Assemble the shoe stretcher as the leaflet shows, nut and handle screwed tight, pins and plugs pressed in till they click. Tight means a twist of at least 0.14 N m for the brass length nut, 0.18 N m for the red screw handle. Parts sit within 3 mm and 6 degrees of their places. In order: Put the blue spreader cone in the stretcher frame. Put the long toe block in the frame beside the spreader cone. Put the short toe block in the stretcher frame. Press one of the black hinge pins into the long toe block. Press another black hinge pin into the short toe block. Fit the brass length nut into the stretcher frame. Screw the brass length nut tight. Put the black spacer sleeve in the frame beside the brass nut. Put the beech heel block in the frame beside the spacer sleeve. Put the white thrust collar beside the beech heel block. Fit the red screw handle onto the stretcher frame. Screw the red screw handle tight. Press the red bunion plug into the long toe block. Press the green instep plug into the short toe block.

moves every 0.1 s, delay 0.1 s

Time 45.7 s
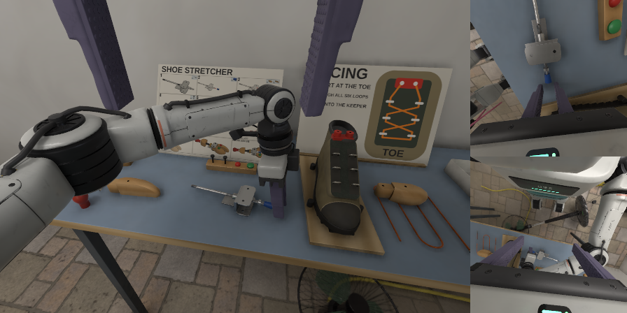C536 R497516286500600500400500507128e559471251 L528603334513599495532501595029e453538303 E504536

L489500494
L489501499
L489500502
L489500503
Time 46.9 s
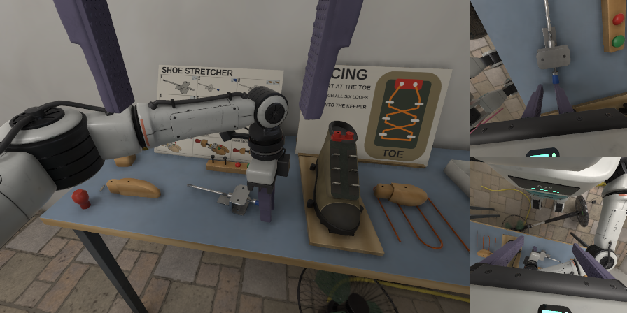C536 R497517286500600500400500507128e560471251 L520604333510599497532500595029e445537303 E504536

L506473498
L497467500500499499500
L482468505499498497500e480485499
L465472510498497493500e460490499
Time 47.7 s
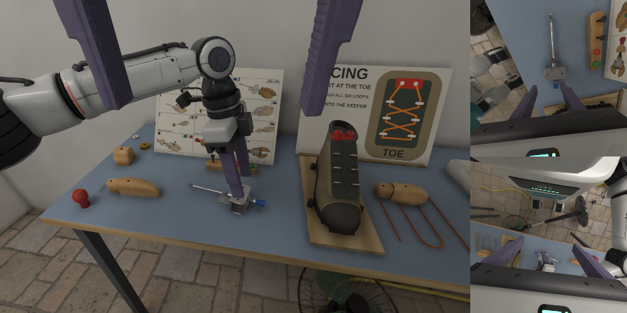C536 R497516286500600500400500507128e560471251 L502584338522597495527499596060e424531301 E504536

L444500516498496491500e455509484
L444499516498496492500
L443499516498496492500
L443500516497496491500
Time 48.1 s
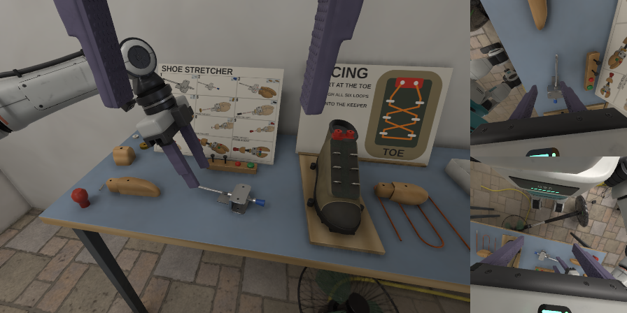C536 R497516286500600500400500507128e559471251 L477583345536593493520499598060e403535294 E504536

L444502516497496491500
L448509515498496491500e481509486
L453518513499496492500e485509489
L462520511499497494500
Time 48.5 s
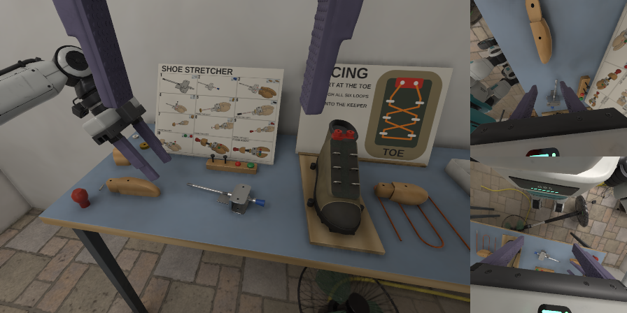C536 R497516285500600500400500507128e559471251 L452585351550587493515500599060e393540287 E504536

L473518508499498495500
L487510505
L496504502
L500500500
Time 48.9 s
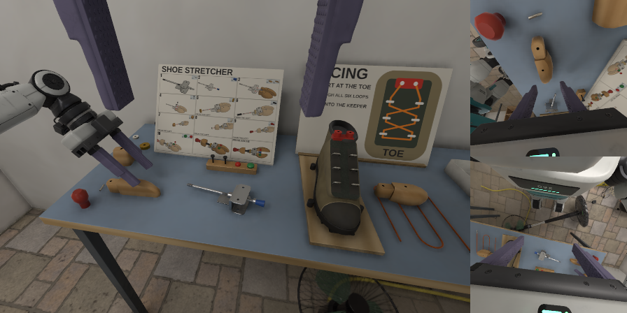C536 R497516286500600500400500507128e560471251 L440593355557582493511501599060e391545285 E504536

hold
hold
hold
L500512500
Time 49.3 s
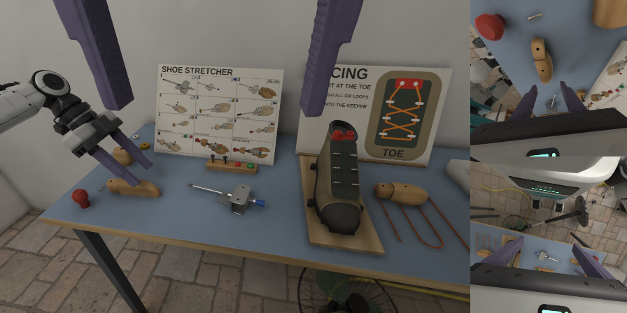C536 R497516286500600500400500507128e560471251 L440593355556582493511500599060e391545285 E504536

L500524499
L500525499
L500519500
L500514500
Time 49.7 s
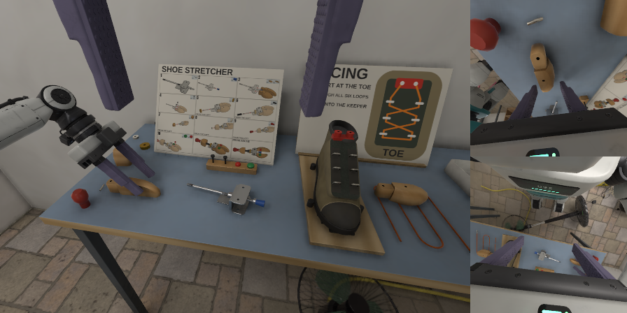C536 R497516286500600500400500507128e560471251 L440601354556582493511500599060e390548285 E504536

L500510500
L500505500
hold
hold
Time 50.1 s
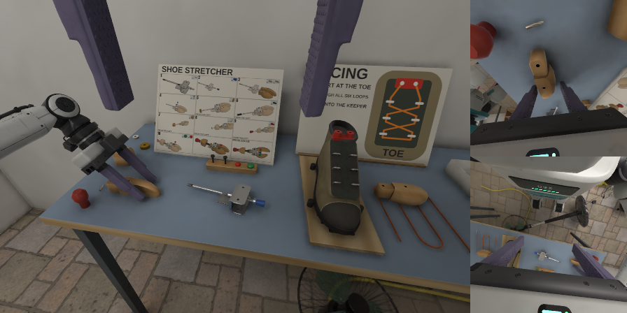C536 R497516286500600500400500507128e560471251 L440605354556583493511500599060e390550285 E504536

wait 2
L500500500500500500460
L500500500500500500460
L500500500500500500460
hold
L500500500500500500460
L500500500500500500490
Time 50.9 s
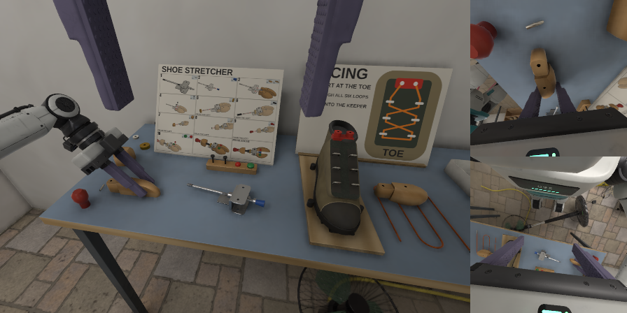C536 R497516286500600500400500507128e560471251 L440605354556583493511500599035e390550285 E504536

L501495500500500500490
L503485500500500500490
L510474500500501500500
L521465499500503500500e506484505
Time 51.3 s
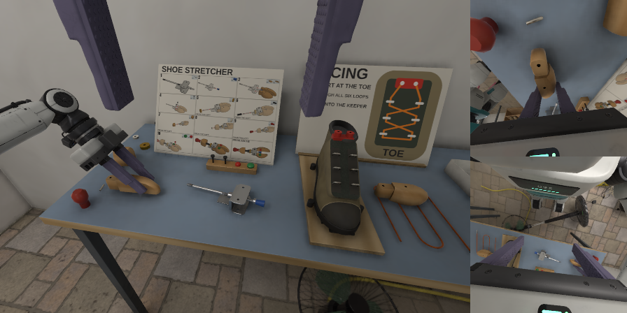C536 R497516286500600500400500507128e560471251 L441600354556583493511500599035e390549285 E504536

L533463497500504500500e510482509
L540465497500503500500
L546474497500503500500
L552485497500504500500
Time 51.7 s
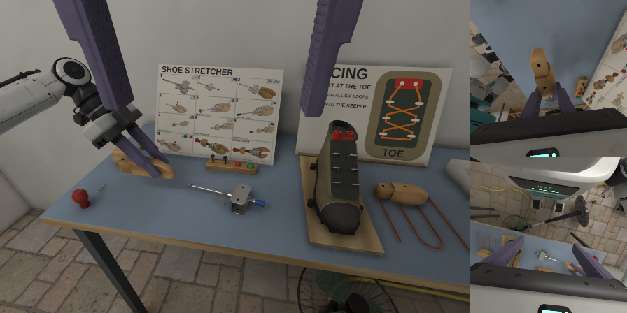C536 R497516286500600500400500507128e560471251 L456585354555583491516500599035e394542288 E504536

L557494496500504499500
L559498497500503499500e529496515
L559500497500503500500
L559500497500503500500
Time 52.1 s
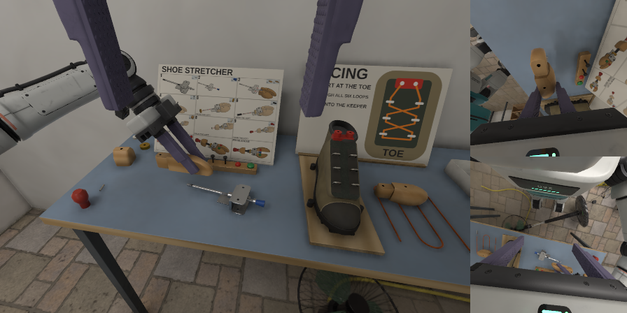C536 R497516286500600500400500507128e560471251 L481583352555583487522501598035e406541295 E504536

L559500496500503499500
L559500496500503499500
L558501497501503500500e545496510
L557505497501503500500e548496508
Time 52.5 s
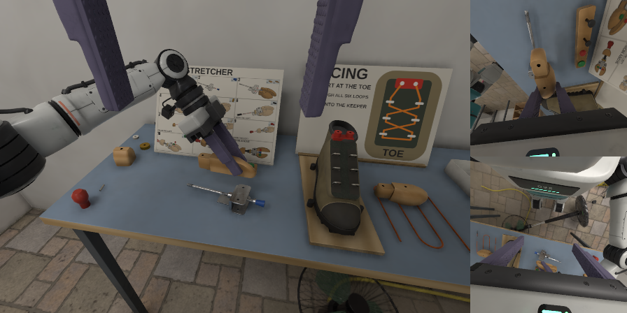C536 R497516286500600500400500507128e560471251 L507583351555582484527501596035e423541302 E504536

L554510497501503500500e548500504
L548517497500503500500e547505500
L535520498e535508498
L520519499501501500500e518507498
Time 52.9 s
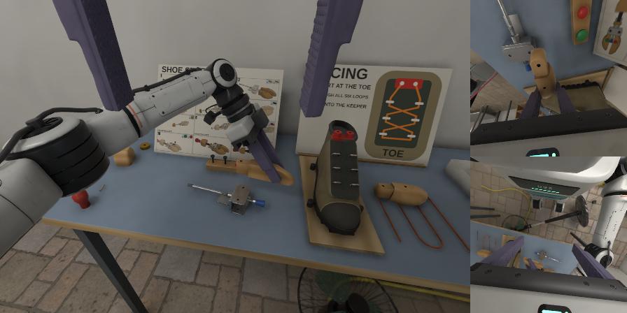C536 R497516286500600500400500507128e559471251 L530589349553582481532502595035e445541304 E504536

L508513501
L502506501
hold
hold
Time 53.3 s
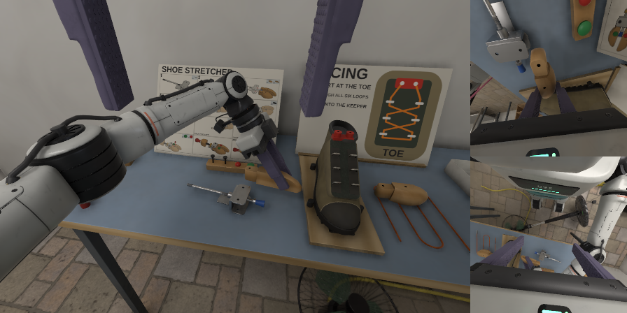C536 R497516286500600500400500507128e560471251 L533593349553583482532500595035e451543303 E504536

hold
hold
L498513499
L497525499500499500500
L497525500
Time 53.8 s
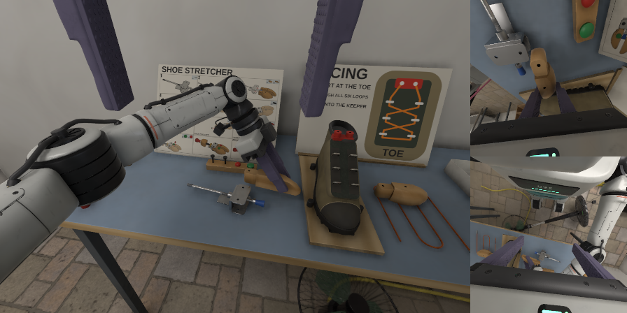C536 R497516286500600500400500507128e560471251 L533597349553583482532500595035e450544303 E504536

L498518501
L499512500
L500507498
L498503496
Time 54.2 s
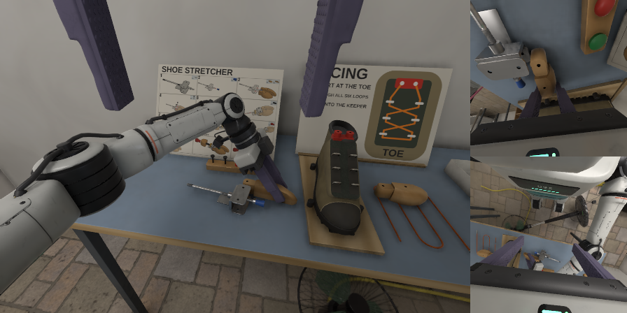C536 R497516286500600500400500507128e560471251 L532605349553583482532500595035e449549303 E504536

L496501492
L494501488499500500500
L493501486
L495501489
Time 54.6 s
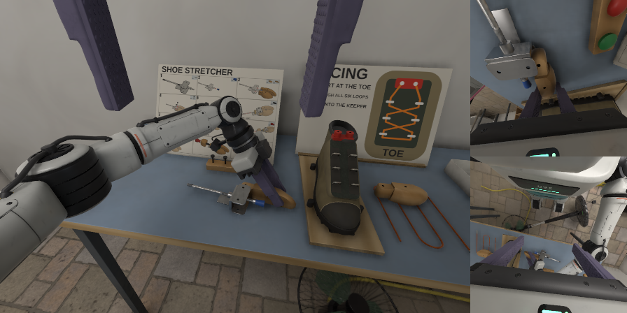C536 R497516286500600500400500507128e560471251 L530605345554583482531500595035e443550303 E504536

L497500492
hold
hold
hold
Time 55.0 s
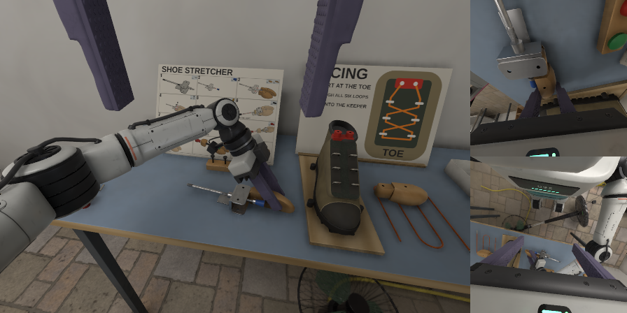C536 R497516286500600500400500507128e560471251 L529605343554583482531500595035e438551303 E504536

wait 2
R500500500500500500460 L500501499500500500510
R500500500500500500460 L500501499500500500509e498497500
R500500500500500500460
R500500500500500500460
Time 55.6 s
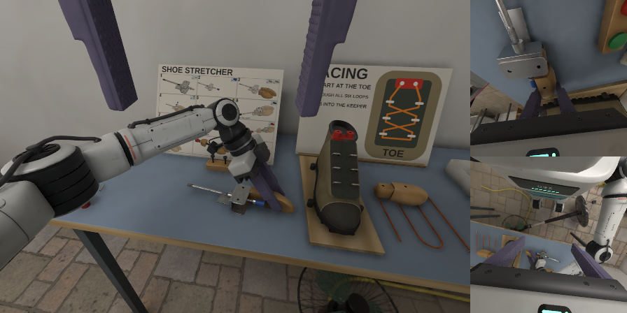C536 R497516286500600500400500507111e560471251 L529605342553583482531500595035e438550303 E504536

R500500500500500500462
hold
hold
hold
R508505504500503500500 L500491501
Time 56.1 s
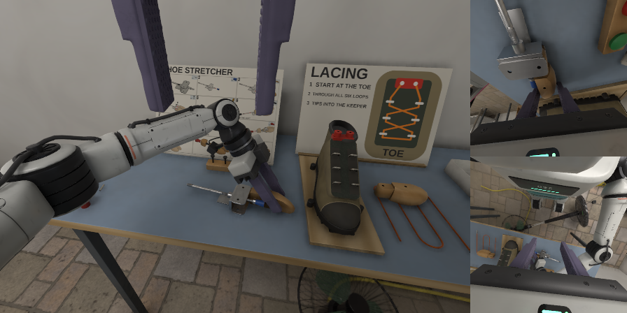C536 R497516285500600500400500507063e560471251 L529605342553583482531501595044e438550303 E504536

R523514512500509500500 L499476500
R537523519500514500500 L492469498501500501500
R545528522500518500500e537504499 L479473494503499504500
R548530524500519500500e536505497 L462481491505499506500
